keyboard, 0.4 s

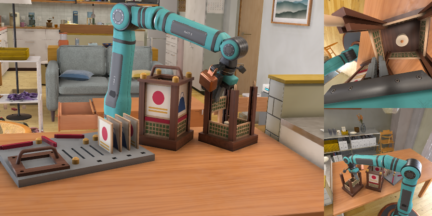R 228 342 1617, -23 93 28, 67 36 -65, 7. Camera 519, 1 24 97, 100 -3 0

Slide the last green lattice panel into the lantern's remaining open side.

> f48 w1
